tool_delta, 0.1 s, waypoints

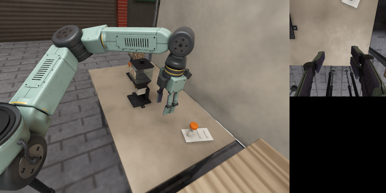R 115 361 384, -1 100 0, 46 0 -89, 57. Base. Camera 608, 7 65 76, 99 -10 0

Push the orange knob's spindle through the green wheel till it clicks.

R546517523500501500500 B499499500
